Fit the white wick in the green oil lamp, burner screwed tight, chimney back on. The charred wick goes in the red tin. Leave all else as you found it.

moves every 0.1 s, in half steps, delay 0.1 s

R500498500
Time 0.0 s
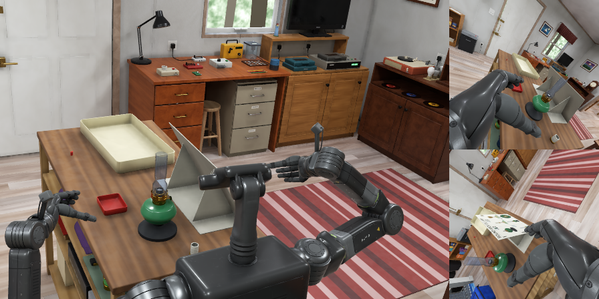C524 R556664592413538531545539580096t515488623i521606624m504606625r487607622l472604602e641689572 L422688551574532560559512420096t515512623i521394624m504394625r487393622l472396602e412743463

R501492498 L500492500e498490493
R501478496e493486506 L501476498e496470481
R501462496502500501500e489472511 L501458496502500501500e497448473
R501448498e484462513 L501448496e497436473
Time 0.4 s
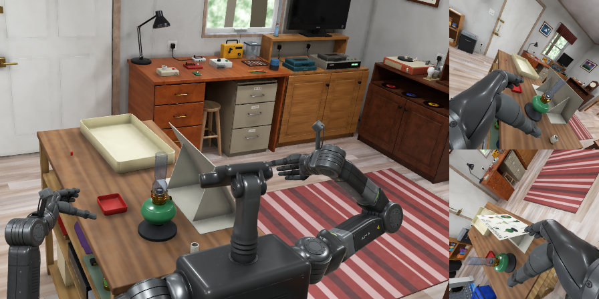C524 R556661592413538531545538580096t515488623i521606624m504606625r487607622l472604602e641688573 L422685551574531560559512420096t515512623i521394624m504394625r487393622l472396602e412741461

R500442500e480456518 L501442498e493430478
R500448500e485458511 L499450502e496438483
R497460501e492462503 L497460503e501448485
R499460504e496462500 L499462502e503448486
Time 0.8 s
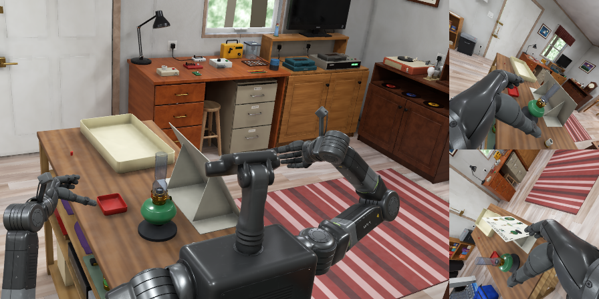C524 R556651591413538531545538581096t515488623i521606624m504606625r487607622l472604602e637679576 L422674551574531560559513420096t515512623i521394624m504394625r487393622l472396602e411727457

R499460504e496462499 L499460502e501448485
R499470504498500499500e505468493 L499472502498500499500e504454484
L497488503e503472486
hold
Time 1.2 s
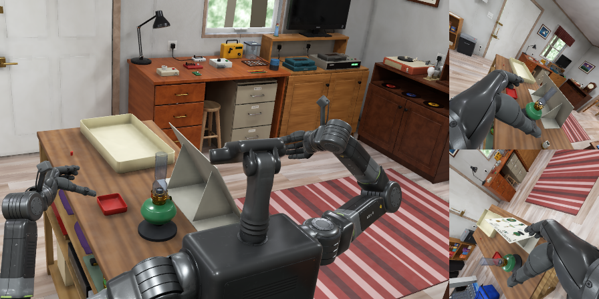C524 R556644592413538531545539580096t515488623i521606624m504606625r487607622l472604602e637672575 L422667551574531559559512420096t515512623i521394624m504394625r487393622l472396602e411717454

R499502502
hold
hold
hold
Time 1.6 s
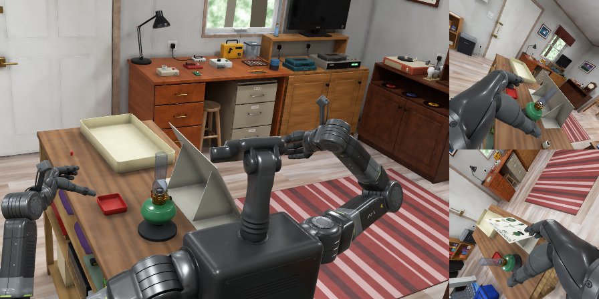C524 R556644592413539531545539580096t515488623i521606624m504606625r487607622l472604602e637671574 L421668551574532559559512420096t515512623i521394624m504394625r487393622l472396602e411716453

B504501495
B515505481
L499500504 B529509462
B538512449
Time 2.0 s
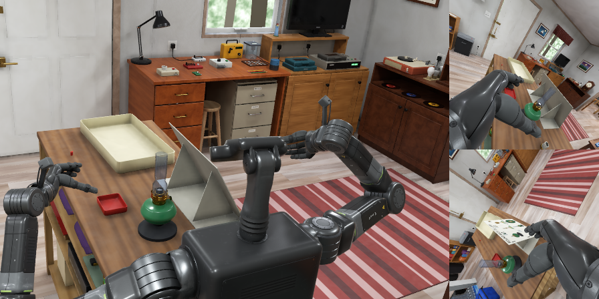C524 R559644592414538534548538579096t515488623i521606624m504606625r487607622l472604602e637671574 L423667557576532557556513418096t515512623i521394624m504394625r487393622l472396602e409716457

B540512448
B534511457
B519506475
hold
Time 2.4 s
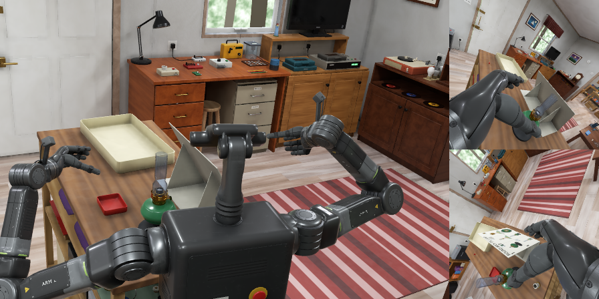C524 R558645603420539545559539571096t515488623i521606624m504606625r487607622l472604602e638671570 L419669586583531546544511411096t515512623i521394624m504394625r487393622l472396602e395716487

hold
hold
hold
hold
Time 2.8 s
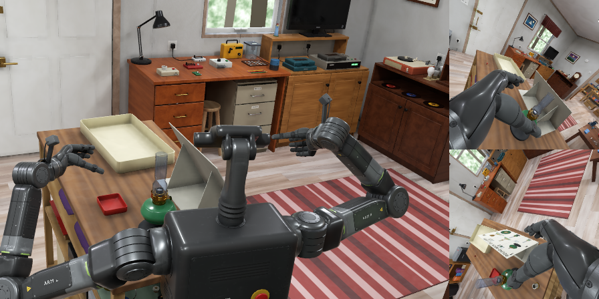C524 R562644599420538546559538571096t515488623i521606624m504606625r487607622l472604602e638671569 L423667583583532546544513411096t515512623i521394624m504394625r487393622l472396602e394716489

hold
hold
hold
hold
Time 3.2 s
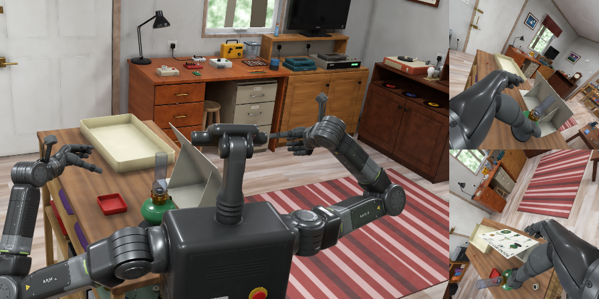C524 R560644602420539545559539571096t515488623i521606624m504606625r487607622l472604602e638671570 L421668585583531546544512411096t515512623i521394624m504394625r487393622l472396602e394716489

E507510
E523534
E542562
E553577
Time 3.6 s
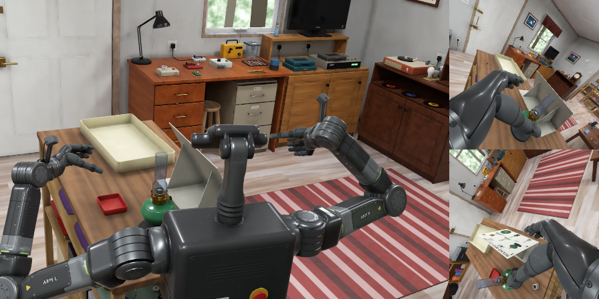C524 R561644601420538545559539571096t515488623i521606624m504606625r487607622l472604602e638671570 L421668584583532546544512411096t515512623i521394624m504394625r487393622l472396602e394716489

E548569
hold
hold
hold
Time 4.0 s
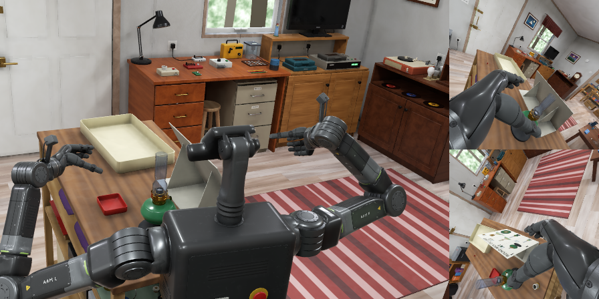C524 R561644601420539545559539571096t515488623i521606624m504606625r487607622l472604602e638671570 L421668584583532546544512411096t515512623i521394624m504394625r487393622l472396602e394716489

hold
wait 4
Li499500500m500513500r500505501
Li496500500m500539491r500528499l501515506
Li495500500m501557468r501560478l505546502
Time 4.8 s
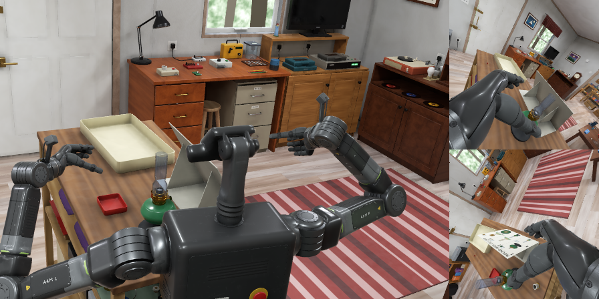C524 R561644601420539545559539571096t515488623i521606624m504606625r487607622l472604602e638671570 L421668584583532546544512411096t515512623i521394624m504396625r487394622l472396602e394716489

Li495500500m502547453r502559452l507564478
Lm502524459r504536447l506548454
Ll503521458
Ll500500478
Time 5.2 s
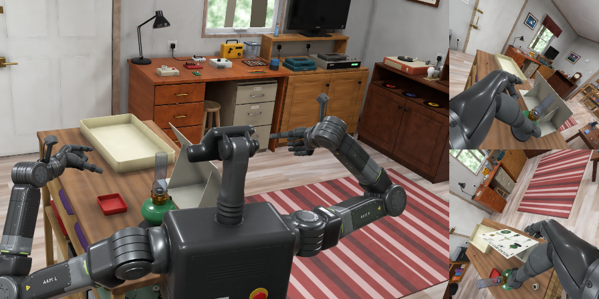C524 R561644601420539545559539571096t515488623i521606624m504606625r487607622l472604602e638671570 L421668584583532546544512411072t515512623i515395624m506455581r490460579l478460584e394716489

Lr500499497l501500496
Lr500500499l501500498
Ll501500498
Ri501500500r500495501 Ll500499497
Rm501500500r500472499l501485506
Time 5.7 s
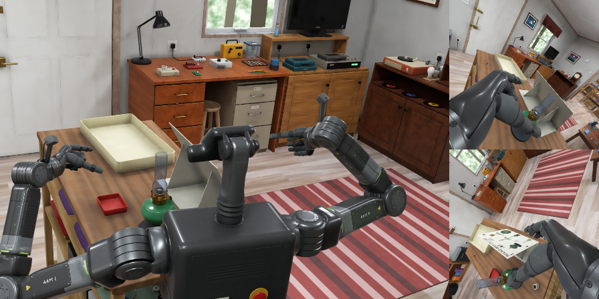C524 R561644601420539545559539571096t515488623i521606624m504606625r487607622l472604602e638671570 L421668584583532546544512411072t515512623i515395624m506456575r490460566l479461561e394716489

Ri502500500m502500500r501440477l505454502
Rr502441452l507436478
Rr504465447l506452454
Rr502491466
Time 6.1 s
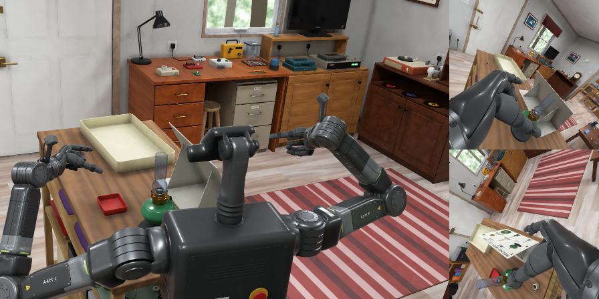C524 R561644601420539545559539571096t515488623i523605624m506606625r490542589l477547595e638671570 L421668584583532546544512411072t515512623i515395624m506456575r490460566l479461560e394716489

Rr500500488l501499479
Rr500500497l500502494
Rl500501497
hold
Rl501500498 Lt500499500i500504501
L510500511497498503500t500494502i500512502
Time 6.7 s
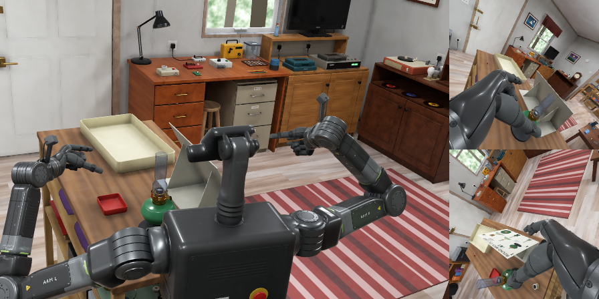C524 R561644601420538545559539571096t515488623i523606624m506606625r490540566l478539561e638671570 L421668584583532546544512411072t515512623i515395624m506456575r490460566l479461560e394716489

L524500524491496509500t500489501i500517501
L546500543485492517500t500485501i500514501
L564502563478488523500t500488500i500511500e480440568
L576504573474486528500t500490500i500505500e492442604
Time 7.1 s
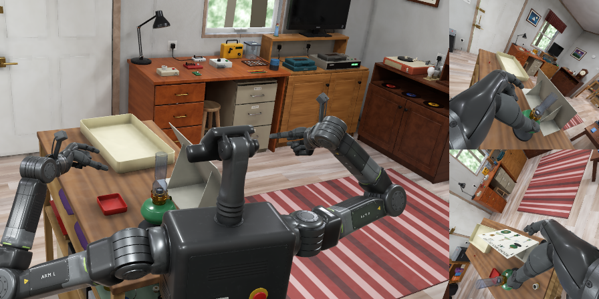C524 R561644601420539546559538571096t515488623i523606624m506606625r490540566l479539560e638671570 L426668589580539546546510412053t515501625i515411625m506456575r490460566l479461560e392711492

L582504580473486529500t500498500
L584502581472484531500t500488500i501512499m500500498r500499498l500500498
L586502582472484531500t500498500i500501500m500500499r500499500l501500500
L583502578472484531500t500497500
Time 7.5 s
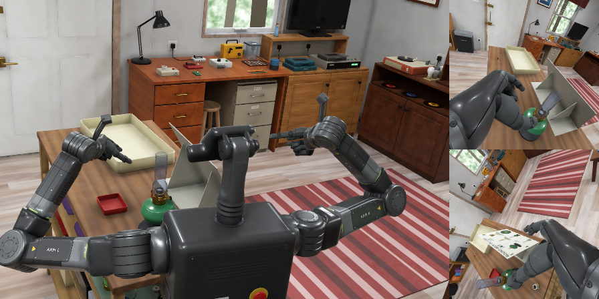C524 R561644601420539546559539571096t515488623i523606624m506606625r490540566l479539560e638671570 L442671605565562543553503415040t515493625i515418625m506456574r490460566l479461559e393699517

L580502575475486530500m500500501r500500501l500500501
L565500559480488524500
L549502542485492517500i500499500
L525502523491494509500
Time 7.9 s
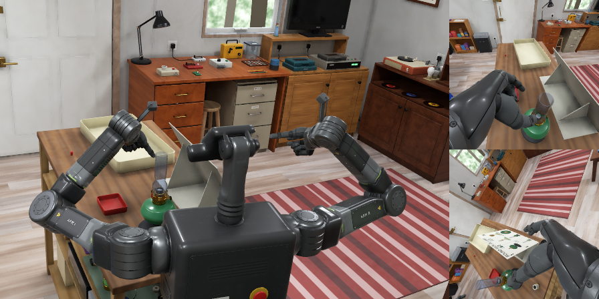C524 R561644602420539546559539571096t515488623i523606624m506606625r490540566l479539560e638671570 L457672619547581536560501420038t515490625i515417625m506457574r490459566l479461560e406686542

L507500508
hold
hold
hold
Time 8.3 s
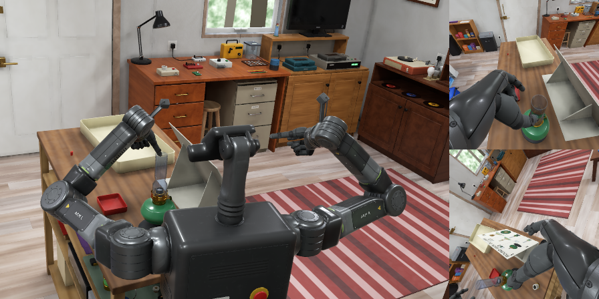C524 R561644601420539545559539571096t515488623i523606624m506606625r490540566l479539560e638671570 L460672622542584534562500422038t515490625i515417625m506456574r490459566l478461560e410683546

hold
hold
hold
L497498497
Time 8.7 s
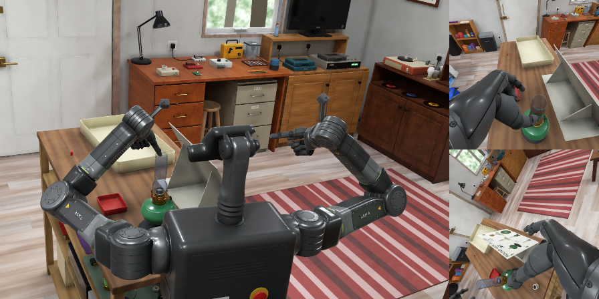C524 R561644601420539545559539571096t515488623i523606624m506606625r490540566l479539560e638671570 L460672622543584534562500422038t515490625i515417625m506456574r490459566l478461560e410683546

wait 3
L505510504
L512524512
L517538516
L518540517
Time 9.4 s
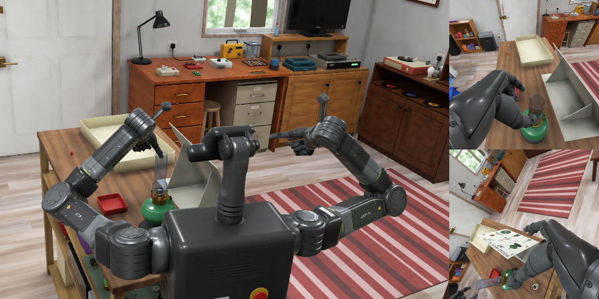C524 R561644601420539545559539571096t515488623i523606624m506606625r490540566l479539560e638671570 L462676624542584534562500422038t515490625i515417625m506456574r490459566l478461560e410685547

L517536515500500500500
L515528511t500498500i500503500
L510522507t500492500i500508500
L507516503t500489500i500512500
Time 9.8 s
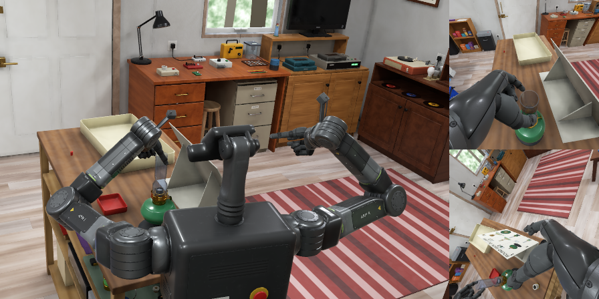C524 R561644601420539545559539571096t515488623i523606624m506606625r490540566l479539560e638671570 L466683627543584534562500422037t515489625i515418625m506456574r490459566l478461560e413689548

L502508501t500490500i500512500
Lt500491500i500505500
Lt500499499i500503499
Lt500491498i501511498m500500498r500500498l501500498
Lt501483496i503520495m500500497r500500497l501500497
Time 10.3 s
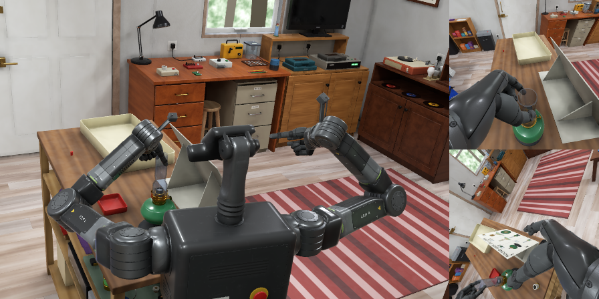C524 R561644601420538545559539571096t515488623i523606624m506606625r490540566l479539560e638671570 L466685628542584534562500422024t515480625i515427626m506456574r490459566l478461560e413690548

Lt502479495i503521494m500500497
Lt502478495i503522494m500500497r500500497l501500497
L499498497m500500497r500500497
L499496497m500500497l500500498
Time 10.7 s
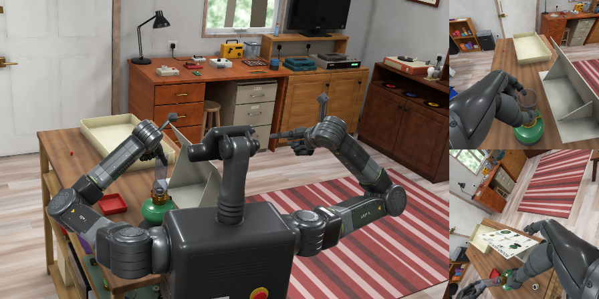C524 R561644601420539545559539571096t515488623i523606624m506606625r490540566l479539560e638671570 L467685628542584534562500422022t515480624i516429625m506456571r490460563l479461557e413690548

L499486497m500500497r500500497l500500498
L498472499
L496456498t502477494m500500497r500499497l500499498
L496448494500502500500
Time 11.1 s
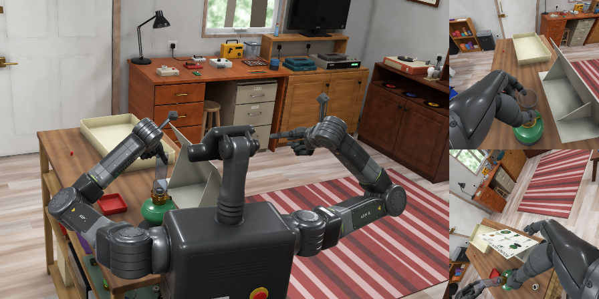C524 R561644602420539545559539571096t515488623i523606624m506606625r490540566l479539560e638671570 L467683628543584534562500422022t515480624i516430625m506456567r490460559l479461554e414689549

L488450473500506500500m500500497r499499498l500499498e487470494
L480458449500512500500
L465476422500518500500
L461492409500522500500t502479495m500499499r500499499l500499499
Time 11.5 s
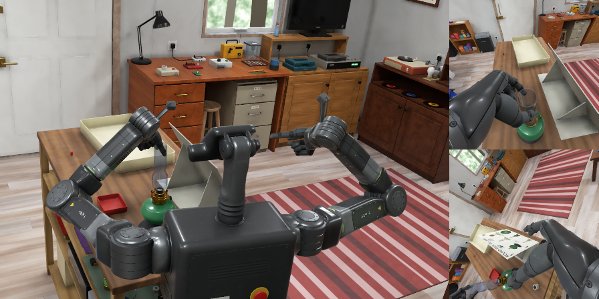C524 R561644602420538545559539571096t515488623i523606624m506606625r490540566l479539560e638671570 L465673623544584532559500419022t515479624i516429625m506456564r490459557l479460552e411683548

L459512404500524500500
L462530410500528500500
L468558426500530500500
L475580444498528499500
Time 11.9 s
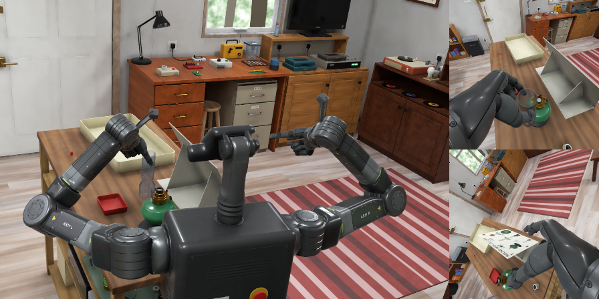C524 R561644601420539545559539571096t515488623i523606624m506606625r490540566l479539560e638671569 L457675605548584525545501411022t515479624i516429625m506455563r490458556l478459551e400689534

L481596460498528499500
L486602469498526499500
L488602474500524500500
L490594478500520500500
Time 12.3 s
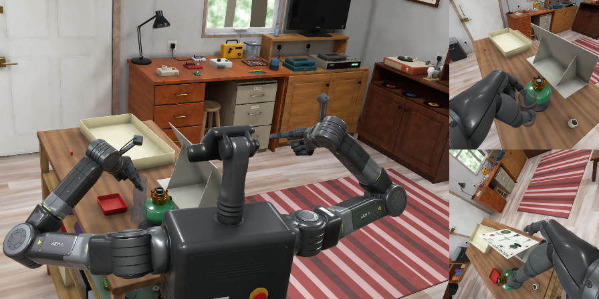C524 R561644601420539545559539571096t515488623i523606624m506606625r490540566l479539560e638671569 L453694595552584514526500404022t515479624i516429625m506455563r490458556l478459551e394702517

L492578483500516500500
L496564489500510500500t503478495r500499499
L497550497500504500500
L498540499
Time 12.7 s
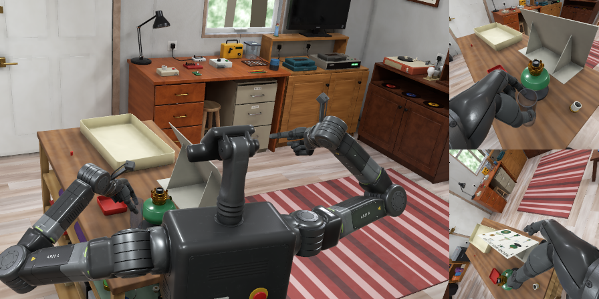C524 R561644601420539545559539571096t515488623i523606624m506606625r490540566l479539560e638671570 L452711591553584508515500401022t515479624i516429625m506455563r490458556l478459551e393709505

L498522499
hold
hold
L500498500
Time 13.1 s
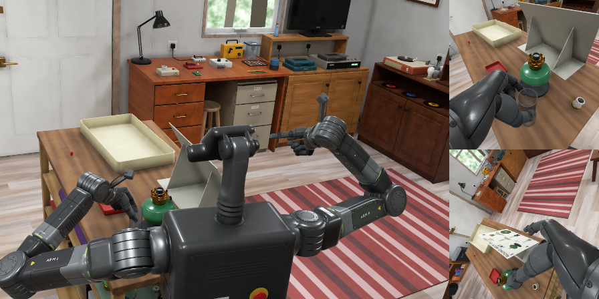C524 R561644601420539545559539571096t515488623i523606624m506606625r490540566l479539560e638671570 L452716591553584508515500401022t516479624i516429625m506455563r490457556l478459551e393711502

hold
hold
hold
L499498502
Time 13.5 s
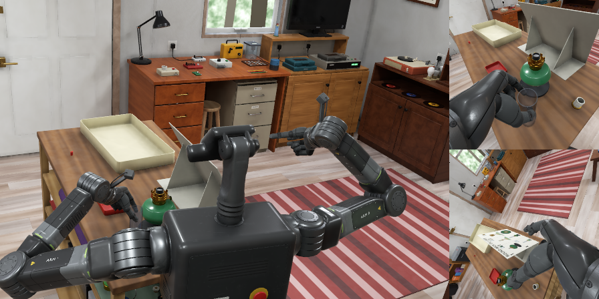C524 R561644601420538545559539571096t515488623i523606624m506606625r490540566l479539560e638671570 L452716591553584508515500401022t516479624i516429625m506455563r490457556l478459551e393711502

hold
hold
hold
R483498512497500497500t500505501i501491501m500494500e484492521 L501508498e501500498
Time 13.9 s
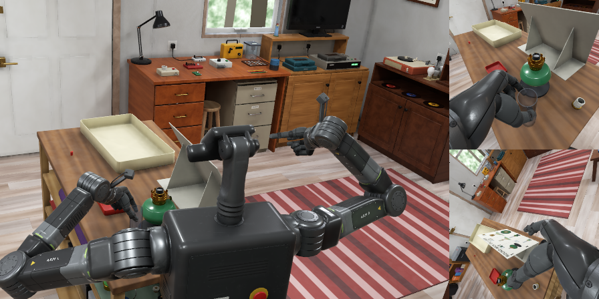C524 R561644601420539545559539571096t515488623i523606624m506606625r490540566l479539560e638671570 L452716591553584508515500401022t516479624i516429625m506455563r490457556l478459551e393711502

R466498526495498491500t500511501i501486501m500489500e465480541 L502516496e498500490
R440496545494496484500t500511501i500486501m500488500e444464558 L499520497
R423496557492496479500t500513500i500490500m500488500e432448561 L498516499
R409496559491496476500t500505500i500495500m500495500e426434556 L498514499
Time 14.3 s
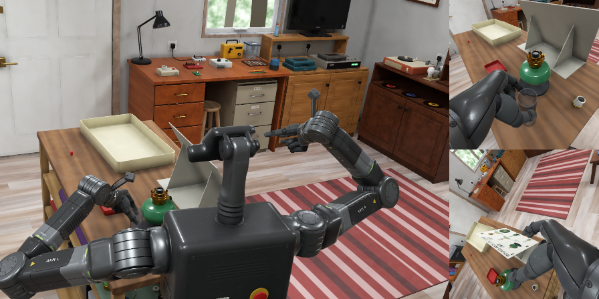C524 R555644606421544543560537571082t515497624i524592625m506597625r490540566l479539560e632668577 L452719591553584508515500401022t516479624i516429625m506455563r490457556l478459551e393711501

R403496557489496475500t500506500i500497500m500495500e424428546 L498512499t502484497i501517496
R398492550491496476500t500505500e420418536 L498504499t501494499i500506499
R397494542491496476500t500515500i499494500m500493499r500500498l500500498e416416525 Lt500501500i500499500
R395494537492496474500t500501500i500500499m501499500r500500499l500500499e411412516 L501500498i501499500
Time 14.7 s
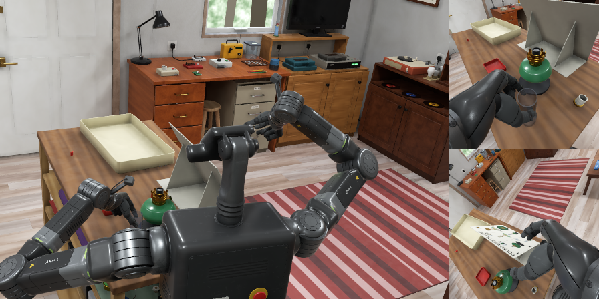C524 R536644618429561537564532570068t515505624i524587626m506589625r490540566l479539560e616653587 L452721591553584508515500401023t516480624i515429625m506455563r490457556l478459551e393712500

R394496535489494475500t500498500i500501500m501499500e407414505 Lt500501500i501498500
R391500531489494475500r500500501l500500501e401414496 Lt500502500i501498500
R393510527489496475500e392422490 Lt499505500i500494500m500500502r500501501l500501501
R397524523490496473500e385446495 Lt499510500i499490500m500501506r500501502l501502503
